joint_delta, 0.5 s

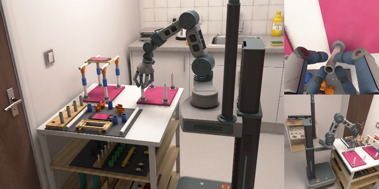R joints 81 -73 11 120 -1 35 -130, 472 -212 924, 24 -1 -97, -53 84 -14, 27, tips 0 -23 156, 22 0 156, 0 23 156, -24 0 157. Torso joints 575. Base. Camera -64 1465 1578, 28 -88 -38, -96 -29 -6

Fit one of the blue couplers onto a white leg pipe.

R472503446467506596542517t500492501i510500501m500509500r492500501 B500500500
